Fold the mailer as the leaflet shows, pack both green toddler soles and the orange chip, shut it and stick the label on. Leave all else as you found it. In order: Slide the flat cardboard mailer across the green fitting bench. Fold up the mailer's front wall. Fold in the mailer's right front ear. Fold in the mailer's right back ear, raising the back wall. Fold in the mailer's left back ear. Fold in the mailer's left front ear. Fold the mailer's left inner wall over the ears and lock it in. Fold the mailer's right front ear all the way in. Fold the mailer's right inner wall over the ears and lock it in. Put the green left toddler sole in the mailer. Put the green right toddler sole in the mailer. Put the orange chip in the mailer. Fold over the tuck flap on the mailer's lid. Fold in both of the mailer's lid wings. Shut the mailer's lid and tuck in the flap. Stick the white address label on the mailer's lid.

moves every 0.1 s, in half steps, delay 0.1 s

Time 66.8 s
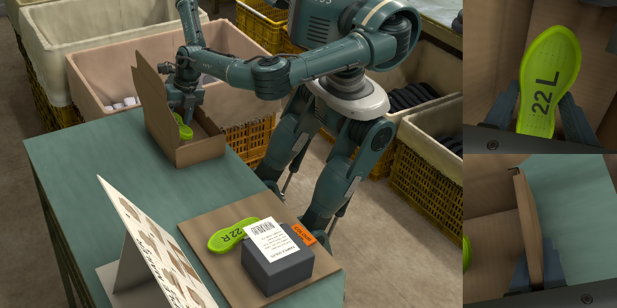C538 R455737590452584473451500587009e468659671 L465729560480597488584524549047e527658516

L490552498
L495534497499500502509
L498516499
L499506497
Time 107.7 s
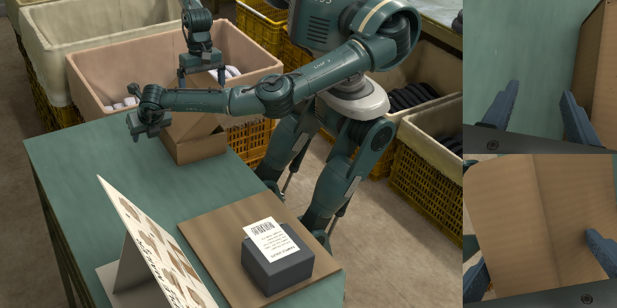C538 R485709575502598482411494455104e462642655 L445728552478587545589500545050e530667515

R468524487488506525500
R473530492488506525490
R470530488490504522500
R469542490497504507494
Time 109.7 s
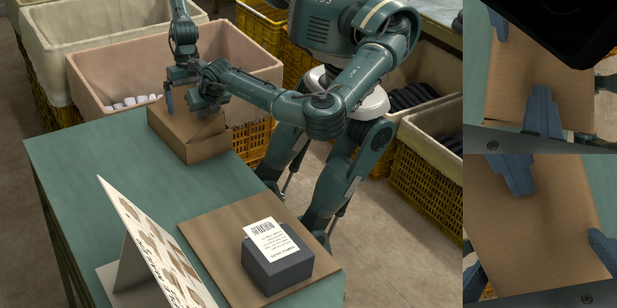C538 R477712574510597477411498454110e463645660 L484713556476586544589501546000e553660483

R476454526482500487500 L504552502
R492482507 L502542501
L502534501
L502530501
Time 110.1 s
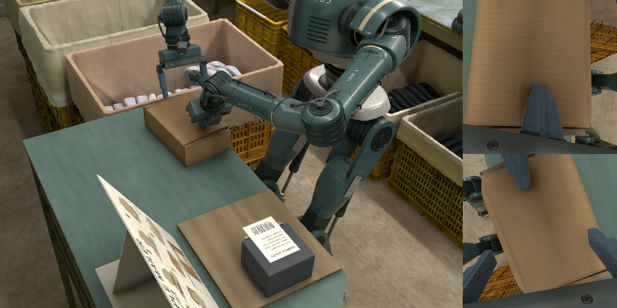C538 R474706578515594470411500454110e465643668 L484720556476586545589501546000e554664484

L501526498499500497500
hold
hold
hold
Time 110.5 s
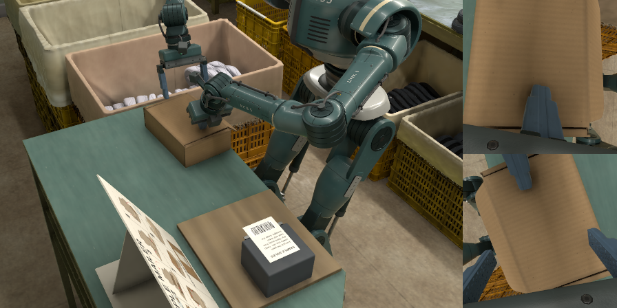C538 R474706578515594470411500454110e465643668 L484720556476586545589501545000e554664484

hold
hold
R496502500
hold
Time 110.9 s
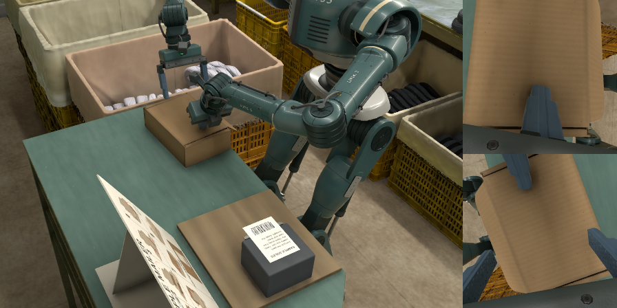C538 R474706578515594470411500454110e465643668 L484721556476586545589501545000e554664484

hold
R501498498501498498500
R514484498508492497500
R530470497518486495500 L499520497497498496510
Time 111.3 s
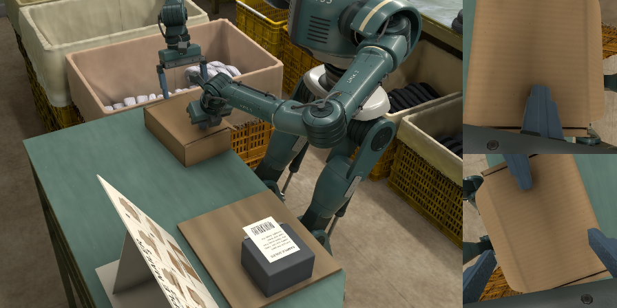C538 R475705578517595472412501452110e465643667 L484721556476586545589501545000e554664484

R540462495522482495500 L495498487495492496508
R542462495522482495500 L489472471492484494515
R544460496520482494500 L485448462490480493500
R541462497520484494500 L491444458490482493517e499448488
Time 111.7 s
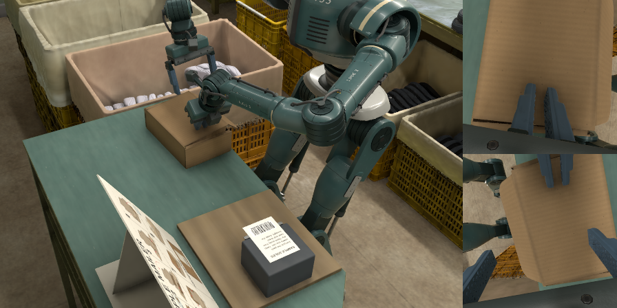C538 R484697577522597490419513443110e462638657 L483715551475589539584500554016e554660483

R525476499512490497500 L502462453488488492500e506458487
R510492498505496498500 L513484449486494491518
L516504452486498491500
L513518464486500491518
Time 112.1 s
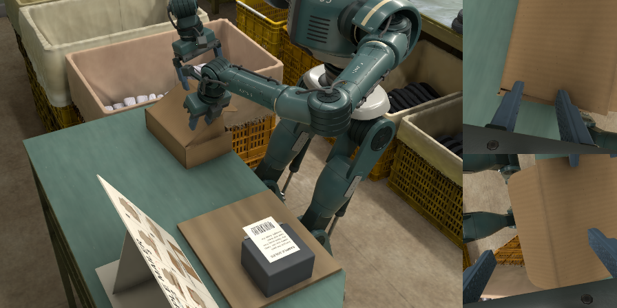C538 R487694577524597497422518440110e462635652 L485710542479593530581500559043e556653481

L507536481486500491500
L498548499487500490500
L496536505490500493500
hold
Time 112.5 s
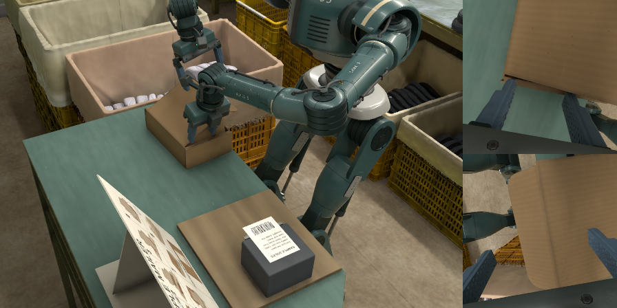C538 R487694577524597497422518440110e462636652 L485718540485596521581500559056e552655483

R500500500 L500502500
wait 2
L500500500
hold
R503500499
hold
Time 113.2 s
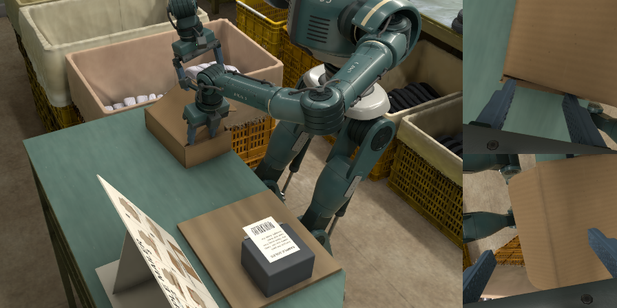C538 R487694577524597497422518440110e462636652 L485718540485597521581500559056e552655483

hold
hold
R504520500492502512500 L498510495
R510540502485504522500 L496520489
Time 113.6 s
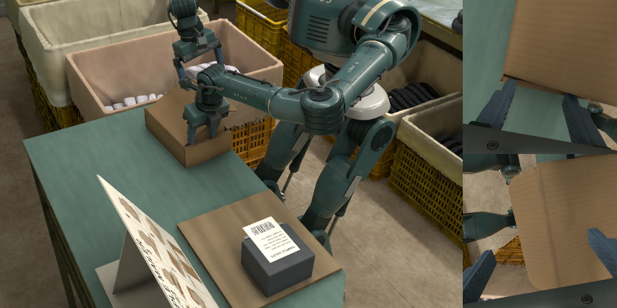C538 R487695577521598495421514440110e462636653 L485719539485597521581500559056e552655483

R512552503482506525500 L497524492
R507554503482506525500 L498522499
R503560504484506525500e501520512 L498524504
R501560503484504524500e499520511 L498526504
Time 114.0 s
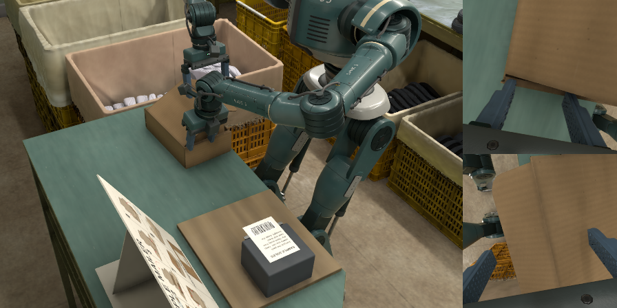C538 R490707578503598482418492443110e462640657 L484722538484596521581501559056e552657484

R499540502489502515500
L502526501499502497500
hold
hold
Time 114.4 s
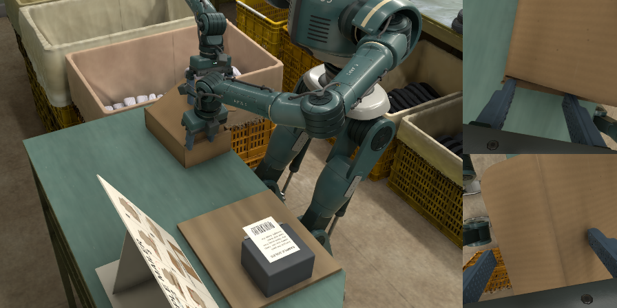C538 R490712578496597476418484444110e462642658 L484722539484596522581501558056e552658484

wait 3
R496502498
hold
R496500498500500500500
hold
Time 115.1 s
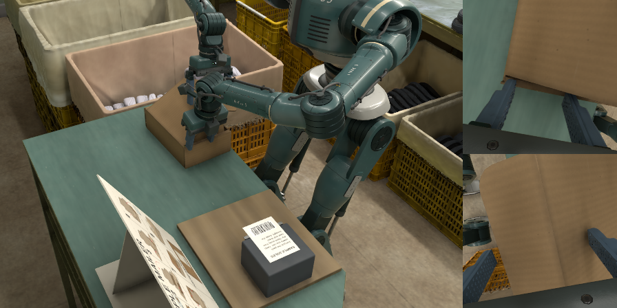C538 R490712578496597476419484444110e462642657 L484722539484596522581501558056e552658484

hold
R483500490500500500492
R467500480499502502500
R460506477493502510500
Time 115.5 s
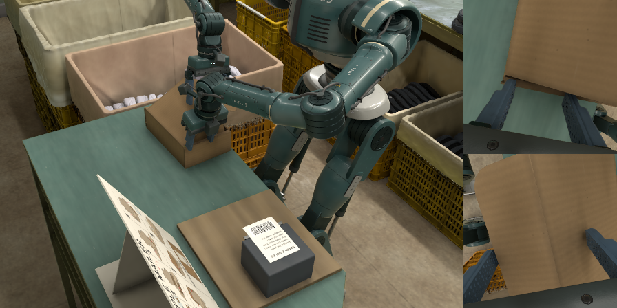C538 R487712576496597476418483445102e462642657 L484722539484596522581501558056e552658484

R462514478488504516488
R466522479489504515500
R469528481494502508500
R469532481504500495497
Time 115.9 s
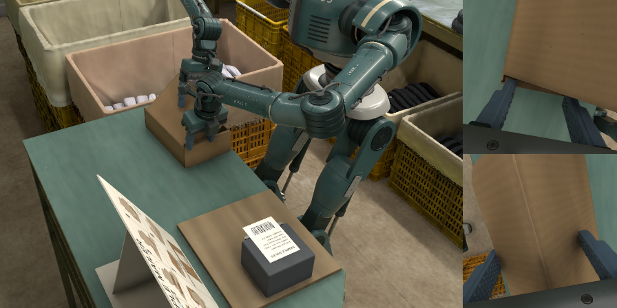C538 R480714571485594469420470448090e462644656 L484722539483596522581501558056e552658484

R473528483512498484504
R489522490515498478500
R501514498514496480500
R509510504513496482497e498494486
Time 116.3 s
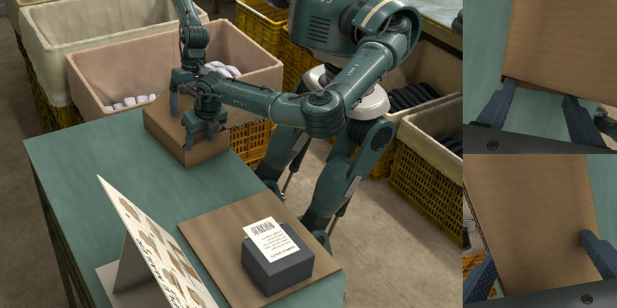C538 R477718569496597476419483445095e462645652 L484722539483596522581501558056e552658484

R511512505511498481500
R510514502511498481500
R510514502510496483500
hold
